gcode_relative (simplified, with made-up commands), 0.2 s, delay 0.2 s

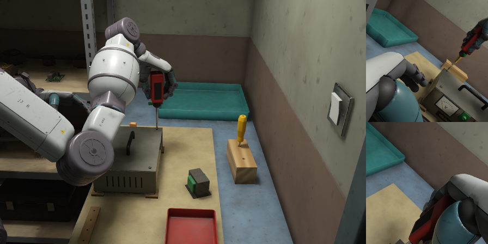R 664 -159 1053, 1 1 -100, 95 -31 0, 35, tips 23 28 153, 34 84 154, 9 84 154. L 416 44 935, 7 -92 -39, -100 -7 0, 105, tips 21 5 153, 30 -121 155, 6 -121 154. Base. Camera 76 -1203 1549, 50 74 -45, 84 -54 3

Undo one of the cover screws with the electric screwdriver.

T1 G91 G1 X-2.1 Y1.9 Z11.6 A0.0 B0.0 C0.0 S20.4
